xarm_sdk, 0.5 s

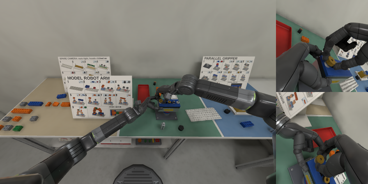R 476 -147 990, 0 0 -100, 80 60 0, 18, tips 15 29 124, 24 62 125, 7 62 124, -9 40 63, -21 39 57. L 477 -148 953, -1 -98 -21, -100 1 0, 53, tips 15 -12 125, 24 -80 125, 6 -80 125, -10 -43 56, -22 -42 51. Base. Head 0 45. Camera 74 -2 1469, 71 0 -71, 0 -100 0
right.set_servo_cartesian([476.3, -147.3, 989.8, -179.7, 0.1, 126.7])
right.set_gripper_position(157)
right.move_thumb(14.9, 29.5, 124.1)
right.move_index(24.0, 62.2, 125.2)
right.move_middle(6.6, 62.3, 124.3)
right.move_ring(-9.5, 40.0, 63.3)
right.move_little(-21.0, 39.3, 56.7)
left.set_servo_cartesian([477.0, -147.6, 952.7, 179.8, -77.6, -90.1])
left.set_gripper_position(467)
left.move_thumb(15.4, -12.3, 124.5)
left.move_index(23.8, -80.0, 125.4)
left.move_middle(6.0, -80.0, 125.2)
left.move_ring(-9.9, -42.8, 56.2)
left.move_little(-21.6, -41.6, 50.7)
base.move(0.0, 0.0, 0.0)
head.move(0.0, 44.9)

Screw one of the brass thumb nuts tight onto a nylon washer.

right.set_servo_cartesian([477.3, -147.1, 990.1, -180.0, 0.2, 71.8])
right.set_gripper_position(23)
right.move_thumb(16.3, 41.8, 120.4)
right.move_index(22.8, 55.2, 123.1)
right.move_middle(6.5, 58.8, 122.9)
right.move_ring(-9.4, 40.2, 58.5)
right.move_little(-20.8, 40.0, 53.2)
left.set_servo_cartesian([476.8, -147.6, 952.6, 180.0, -77.7, -90.2])
left.set_gripper_position(336)
left.move_thumb(16.3, -27.5, 122.8)
left.move_index(22.7, -70.9, 124.5)
left.move_middle(5.7, -74.3, 124.1)
left.move_ring(-10.2, -42.3, 55.8)
left.move_little(-21.2, -41.6, 50.6)
